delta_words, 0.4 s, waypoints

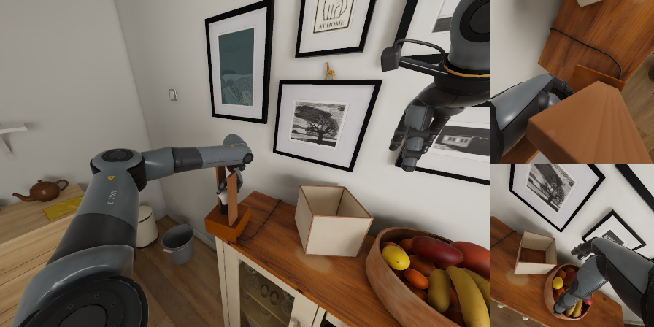R 311 115 298, 0 100 0, 59 0 81, 96, tips 17 -13 122, 29 106 123, 6 107 125, -18 107 121. L -86 407 590, -59 78 -22, -56 -59 -58, 51, tips 17 -11 124, 26 -78 125, 6 -78 125, -13 -41 66. Camera 584, 0 41 91, 100 0 0

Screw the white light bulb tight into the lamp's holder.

R left 1 L left 1 tipnear 14 cw 33 tipright 7 close 17t500488499i500506499m500505499r500500495
